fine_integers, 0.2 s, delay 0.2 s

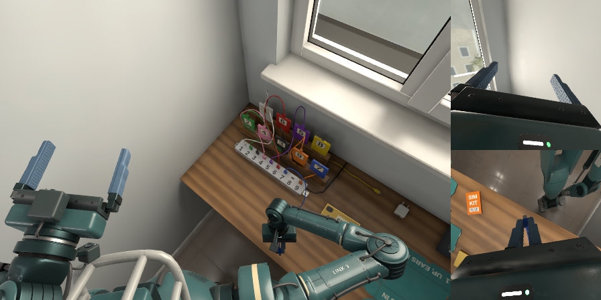R 185 -297 111, -49 5 -87, 14 99 -2, 11. L 322 -1 802, 97 -20 -11, 22 95 21, 110. Base. Camera 120 -249 1142, 43 8 -90, -13 -98 -15
18539,-29714,11142,-1973,-26190,-230,1125,32234,-99,80240,3437,16443,94,11000,0,0,0

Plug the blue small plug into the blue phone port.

24894,-32956,17281,-4056,-28677,1026,0,32249,-91,80220,3438,16450,92,11000,15,-8,0
